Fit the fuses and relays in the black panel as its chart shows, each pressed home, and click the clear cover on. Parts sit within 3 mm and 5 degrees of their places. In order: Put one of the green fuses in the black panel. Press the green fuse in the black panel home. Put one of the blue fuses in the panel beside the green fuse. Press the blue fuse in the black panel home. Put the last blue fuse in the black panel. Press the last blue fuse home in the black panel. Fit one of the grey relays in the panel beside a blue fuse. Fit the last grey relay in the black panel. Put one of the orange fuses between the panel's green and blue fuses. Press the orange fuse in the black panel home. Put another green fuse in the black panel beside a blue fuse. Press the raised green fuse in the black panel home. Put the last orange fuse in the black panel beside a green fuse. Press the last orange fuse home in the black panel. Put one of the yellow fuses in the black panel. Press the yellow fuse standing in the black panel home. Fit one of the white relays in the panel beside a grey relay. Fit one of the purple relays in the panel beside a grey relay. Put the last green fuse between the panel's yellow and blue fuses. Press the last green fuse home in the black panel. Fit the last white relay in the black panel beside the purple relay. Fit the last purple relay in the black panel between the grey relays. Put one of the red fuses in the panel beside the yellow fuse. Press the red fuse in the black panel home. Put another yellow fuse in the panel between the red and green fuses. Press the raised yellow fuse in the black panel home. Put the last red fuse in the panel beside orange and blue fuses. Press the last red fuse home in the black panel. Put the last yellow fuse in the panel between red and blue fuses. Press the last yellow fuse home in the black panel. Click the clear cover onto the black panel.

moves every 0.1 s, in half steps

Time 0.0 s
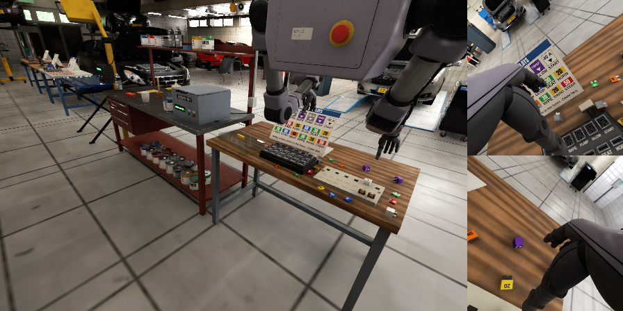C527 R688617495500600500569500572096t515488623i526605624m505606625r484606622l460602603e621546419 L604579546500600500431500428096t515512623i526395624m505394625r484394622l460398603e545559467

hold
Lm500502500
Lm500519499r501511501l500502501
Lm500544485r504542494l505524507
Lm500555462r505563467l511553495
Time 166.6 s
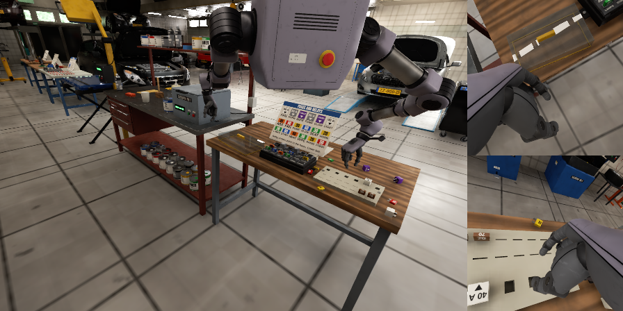C527 R656633491510599490404507473024t515520624i523573626m505544574r489540567l473537560e677531445 L462603576473582449443444440024t515480624i523427625m505456574r489460566l473462559e483535514

R590498440508442519500
R570500452507454517500
R547500467505470513500
R525500481503484507500
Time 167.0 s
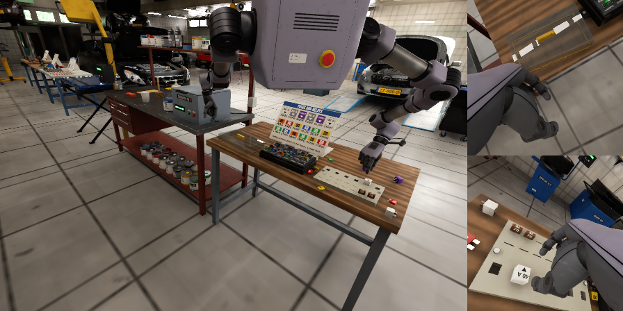C527 R671633481499600498419498442024t515520624i523573626m505544574r489540567l473537560e681525447 L462603576473582449443444440024t515480624i523427625m505456574r489460566l473462559e483535514

hold
hold
hold
hold
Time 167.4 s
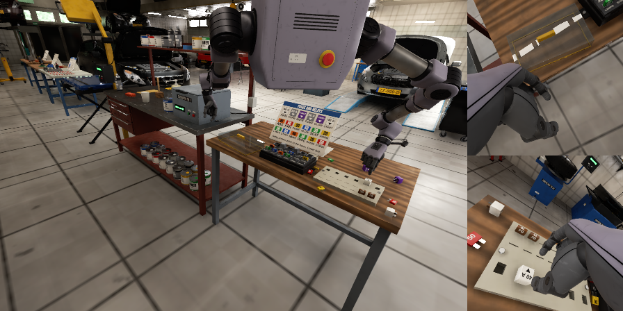C527 R672633480498600499420497440024t515520624i523573626m505544574r489540567l473537560e681524447 L462603576473582449443444440024t515480624i523427625m505456574r489460566l473462559e483535514

R500516502498500498500i500499500
R502532502498498498500
R500540500
R500542500
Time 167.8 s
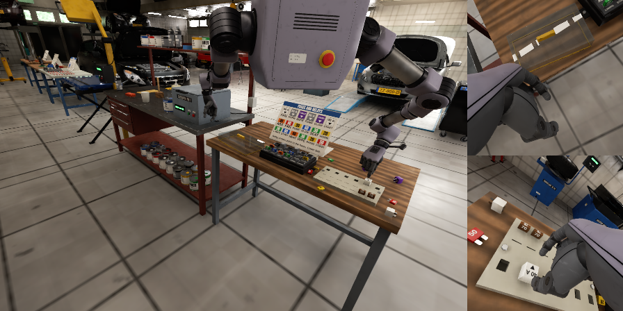C527 R673638480498600498420497440023t515520624i523572626m505544574r489540567l473537560e676534445 L462603576472582449443444440024t515480624i523427625m505456574r489460566l473462559e483535514

R498540500
R498532500
R500524500
R500516500
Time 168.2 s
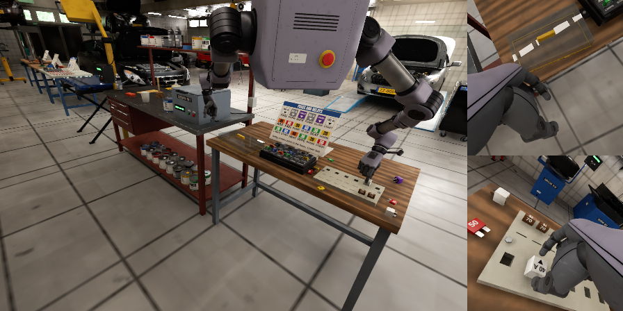C527 R672645480498600497420497440023t515520624i523572626m505544574r489540567l473537560e670543445 L462603577472582449443444440024t515480624i523427625m505456574r489460566l473462559e483535514

R500508500
hold
hold
hold
Rt500503500i500496500
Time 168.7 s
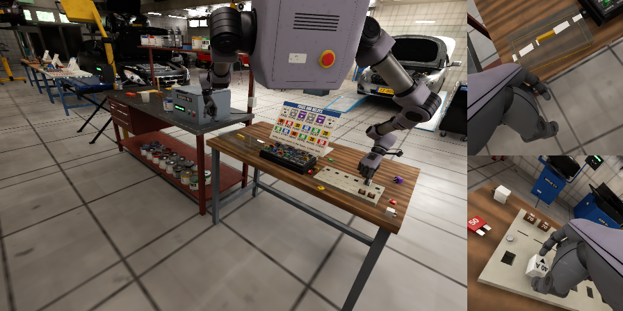C527 R672646480498600498420497440023t515520624i523572626m505544574r489540567l473537560e669544445 L462603576473582449443444440024t515480624i523427625m505456574r489460566l473462559e483535514

Rt500506500i499493500
Rt500509500
Rt500509500i500494500
Rt500503500i500495500
